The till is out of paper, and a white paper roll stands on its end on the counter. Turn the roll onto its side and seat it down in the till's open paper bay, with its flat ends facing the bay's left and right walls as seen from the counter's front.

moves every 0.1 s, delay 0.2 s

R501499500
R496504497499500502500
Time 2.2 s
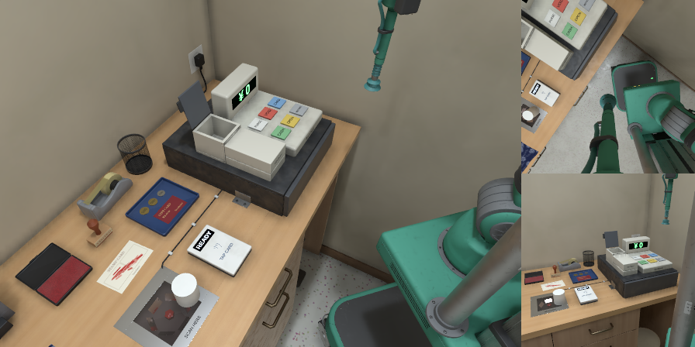C548 R556603402500600500596500528040e639559364

R489510492498500506500
R482517485496500510500
R476522480495500513500
R472527477494499515500
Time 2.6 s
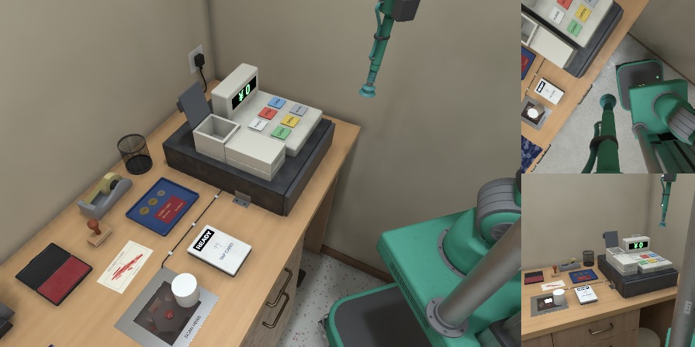C548 R553606399494600498596506528040e640559364

R469529475493498516500
R468530474492498517500
R468530474492498517500
R468530475492498517500
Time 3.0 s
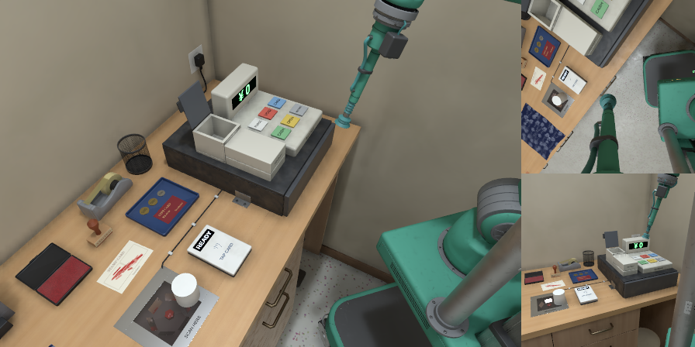C548 R540619389474596488592529528040e647560361

R467531475492499517500
R468531475491499517500
R469530475491499517500
R471528477491500515500
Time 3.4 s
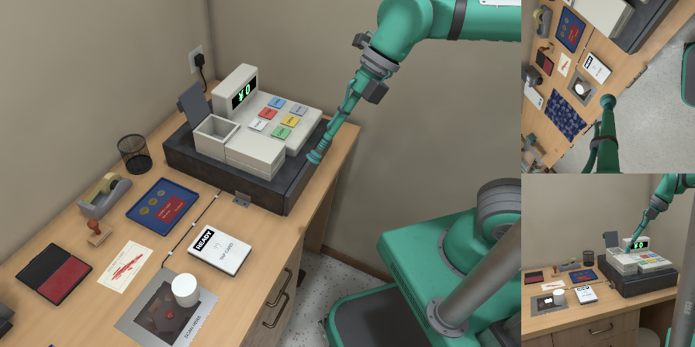C548 R526632377452585477581553525040e651562359

R474525480492501513500
R476523482493501512500
R479520483494502512500
R481518484494502511500
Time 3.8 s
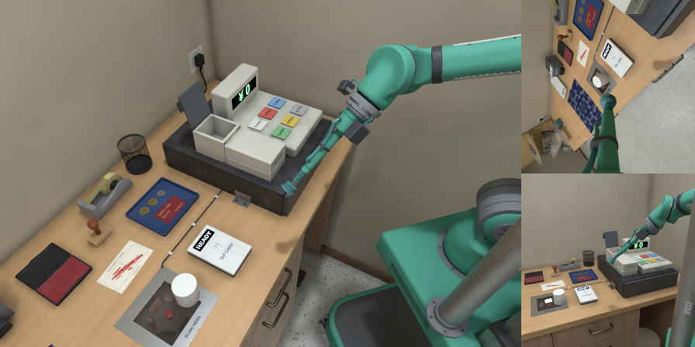C548 R514643369438572468570569518040e649563361

R482518485494503510500
R481517486494503510500
R482517487494504509500
R482516487495504509500
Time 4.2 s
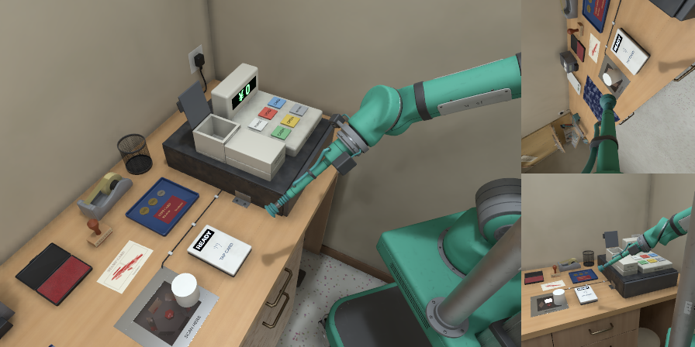C548 R504653361426557464558581508040e644566363

R483516487495504509500
R483516488495505509500
R484515488495505509500
R484515488495505509500
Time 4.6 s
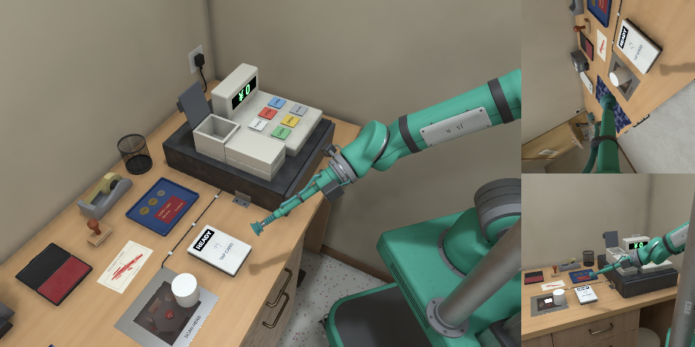C548 R497661355418544465548588499040e638572365

R484516489495506509500
R484517489495506509500
R484517489495507509500
R483517489496507510500
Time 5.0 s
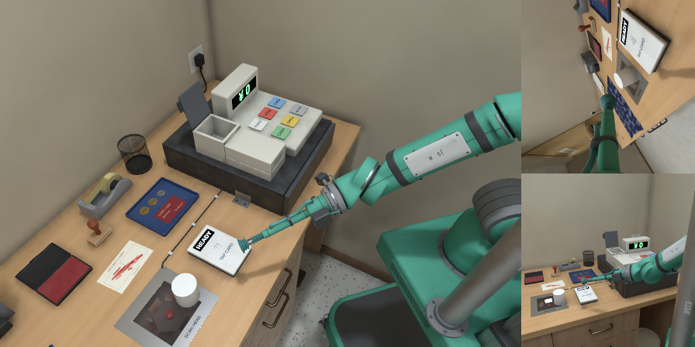C548 R489669349410531469536593489040e633583366

R483518489496507510500
R483519490496507509500e469524495
R486518492496507509500
R488516494497507508500e467518492
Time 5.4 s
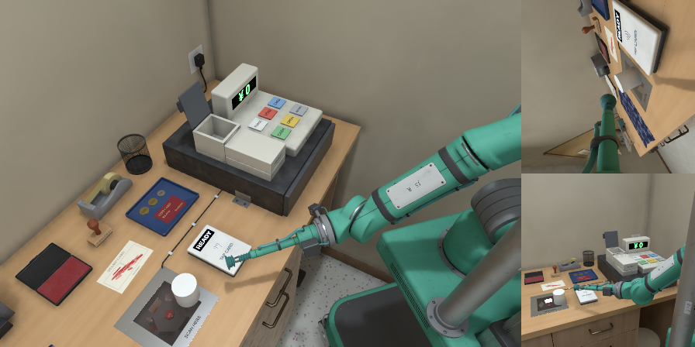C548 R482677344404517477522596480040e624595365

R493510497498505506500e473510493
R497505499e487504497
Re497501500
hold
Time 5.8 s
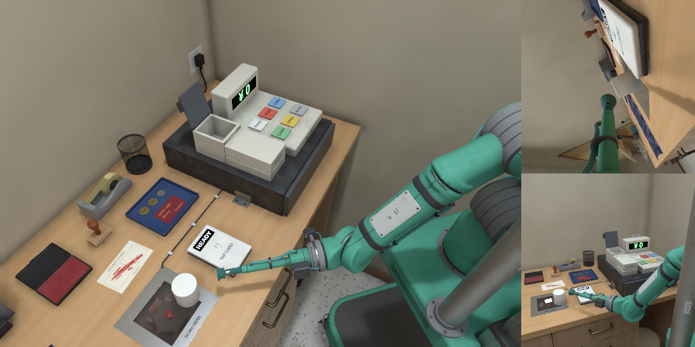C548 R477683342402508484511596476040e611601362

hold
hold
hold
R502498501
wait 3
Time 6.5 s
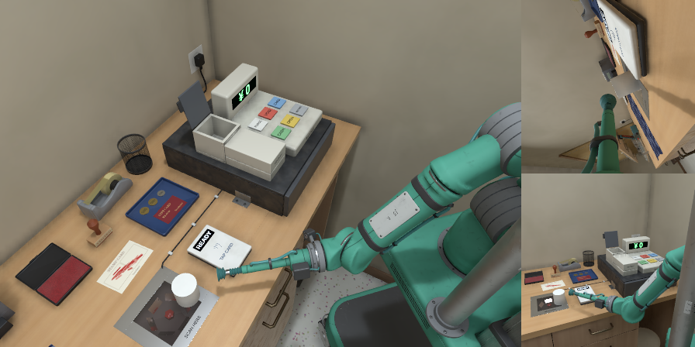C548 R477683342401507484511596476040e611602362

R498507500e491502499
R496515499
R492520498
R489519497500500500460
R485515497
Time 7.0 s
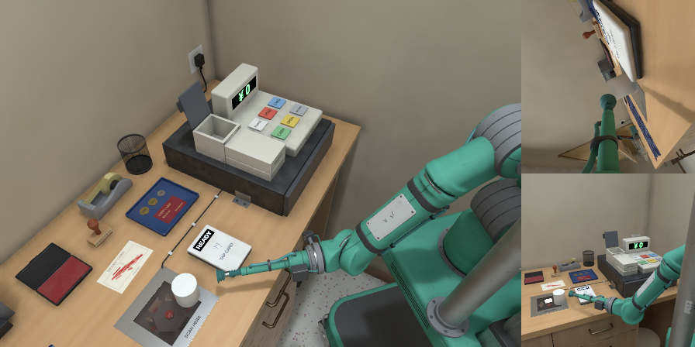C548 R476687341401507485511596476040e607603362

R483510497
R483504497
R485500498
R488498499
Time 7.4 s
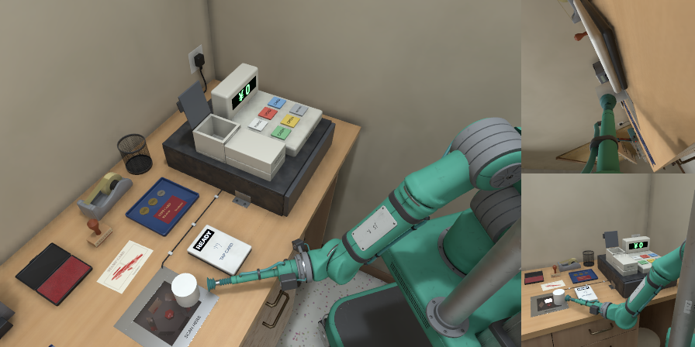C548 R470694340401507485511596476040e599609360

R491498499
R496499500
hold
hold
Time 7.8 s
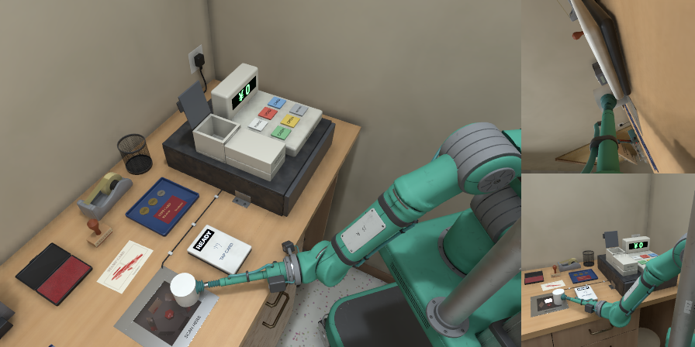C548 R464694339401507485510596476000e596611360

R499500500
R499499500
R499492501
R499483501501499499500
R499476502503496496500
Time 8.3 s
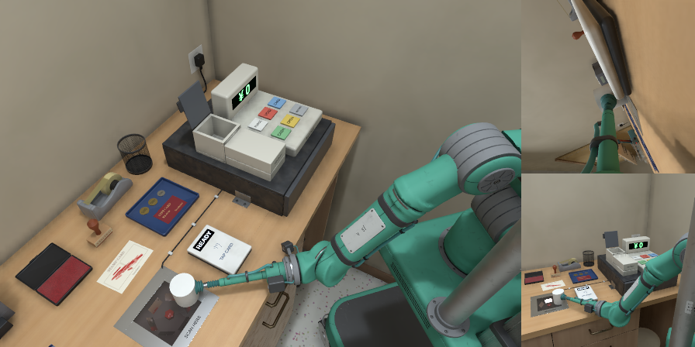C548 R464694339401507485511596476000e595611360

R499471504506494494500
R498467506507493492500
R498466507508492491500
R499469508508492492500
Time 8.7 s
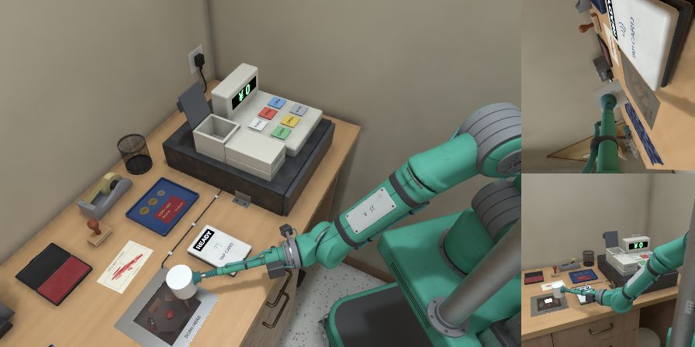C548 R464684340403512480516597481000e601602362

R499475508506494494500
R498486505503497496500
hold
hold
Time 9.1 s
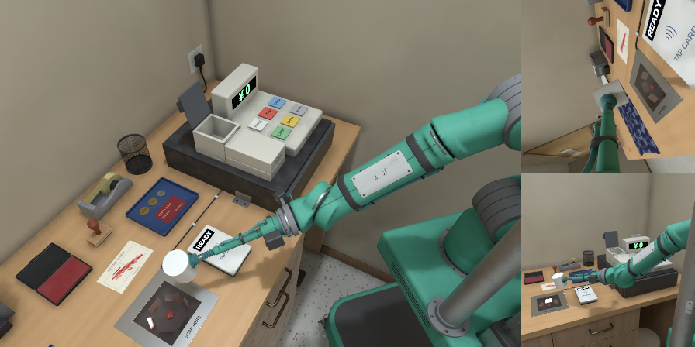C548 R464670343408526472529596494000e608590365

R499500500500500501500
hold
hold
hold
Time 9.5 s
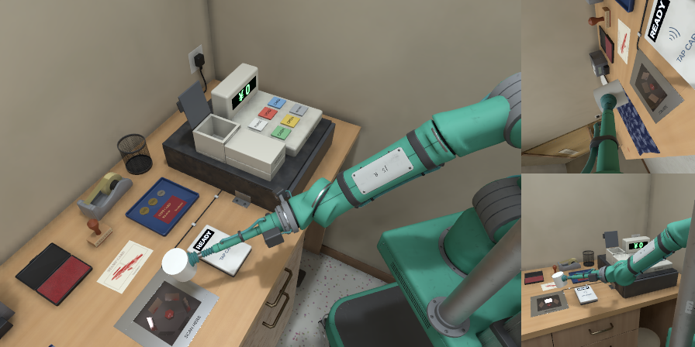C548 R464670343408527471530595495000e609589366

hold
R498500499
R497501499
hold
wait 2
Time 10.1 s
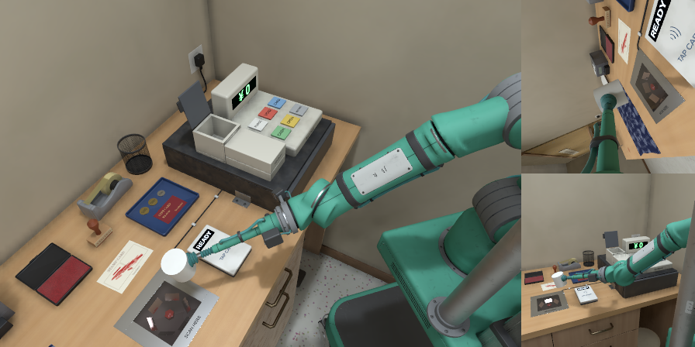C548 R463670343408527471529595495000e608589366

R500490507503497497500
R500481515506494494500
R500479519507493493500
R500484519507493493500
R500484518507494494500
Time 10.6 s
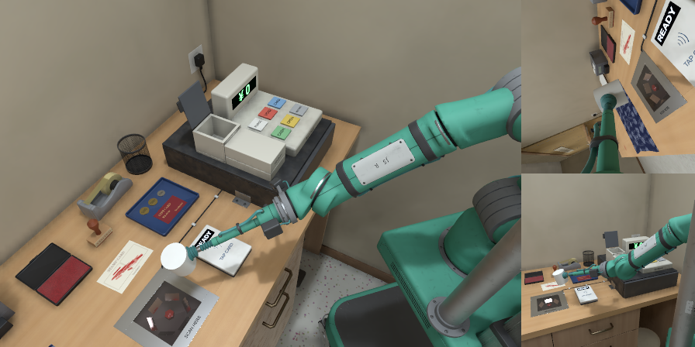C548 R464666346410531469533594500000e609585367

R501484519507494494500
R501484520507494494500
R501485521507494493500
R501485522508495493500
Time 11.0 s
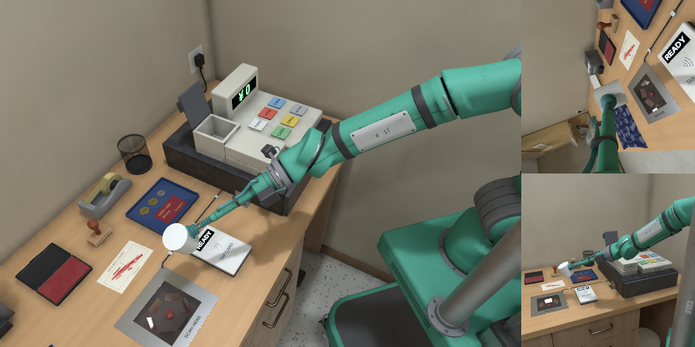C548 R464659355417543464541590513000e609576370

R501485524508495494500
R501485525509495494500
R501486526509494493500
R501485529510495492500
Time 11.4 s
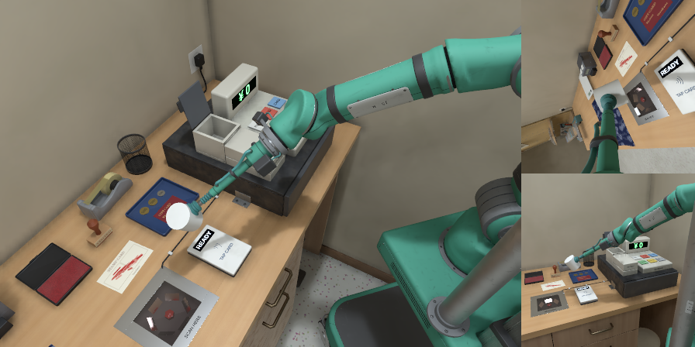C548 R465652365424554463547584526000e607570372

R502485532511495492500
R503485535512496491500
R503486540513496490500
R503486544515497489500
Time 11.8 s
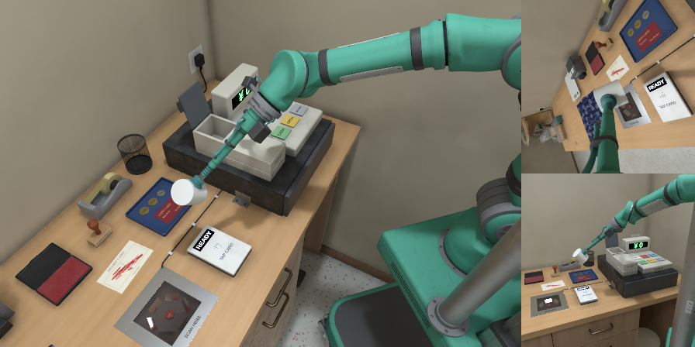C548 R466645377434567466553574542000e604568375

R503487546515498488500
R503489547515498488500
R503492548515499488500
R503495548515499488500
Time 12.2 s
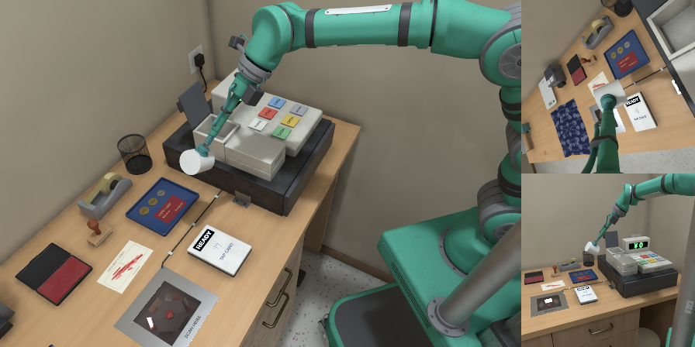C548 R468639396447582479561554557000e598569380

R503498549515499488500
R503503548514499488500
R503506544513499488500
R502508537512499490500
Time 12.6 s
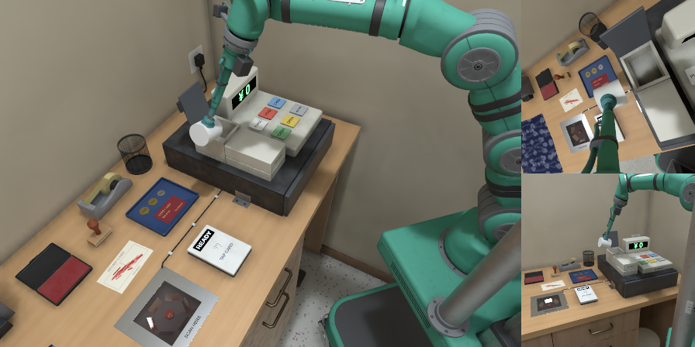C548 R470636417464593497568529568000e586574385

R501509529509499492500
R501508519506499494500
hold
R500501502
